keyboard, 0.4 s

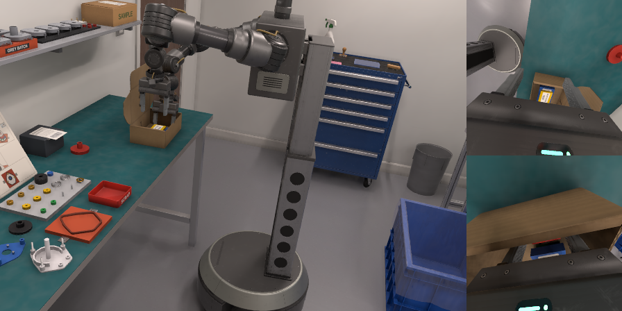R -241 773 1809, -3 98 -20, 98 0 -19, 71. L -245 592 1546, 0 100 0, -98 0 19, 80. Base. Camera 791, 5 44 90, 99 -11 0

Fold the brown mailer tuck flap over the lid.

R> r55 s1
